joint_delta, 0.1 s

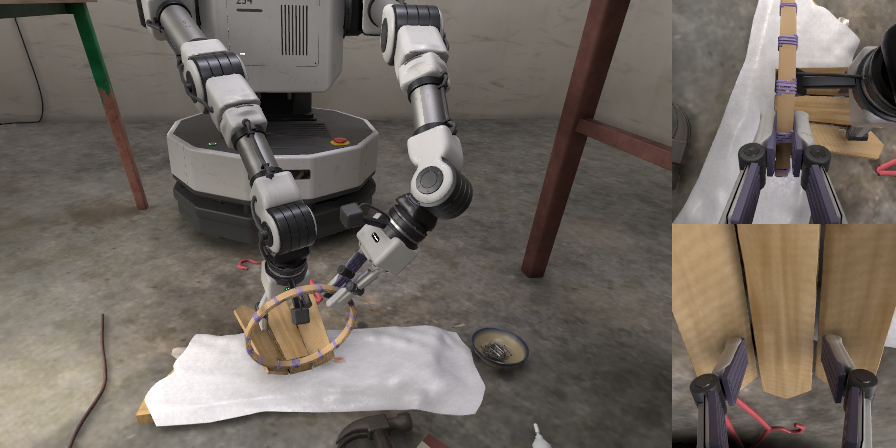R joints 75 -22 26 -3 -65 10, 581 -10 46, -26 -5 -96, 23 -97 -1, 58. L joints 90 -4 40 49 -59 -99, 700 67 172, -2 -65 -76, -95 -22 21, 10. Torso joints 39. Camera 1264 -29 567, -89 15 -44, 15 99 3

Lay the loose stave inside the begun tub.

R511499510504499499503 L500500500500500500497
